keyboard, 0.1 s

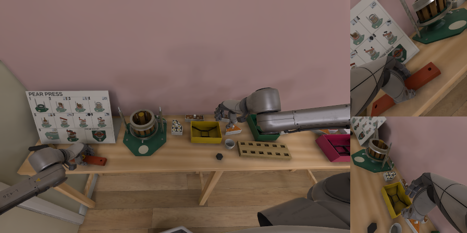R 220 541 449, 0 100 -1, -52 0 85, 39, tips 14 23 134, 25 78 136, 7 78 135, -11 79 131. L -448 737 363, 0 100 0, -16 0 -99, 29, tips 15 -29 134, 25 -74 135, 7 -74 135, -11 -74 131. Base. Head -15 48. Camera 1598, 0 75 67, 100 0 0

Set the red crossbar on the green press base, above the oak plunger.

L> d2 r9 w1 x15
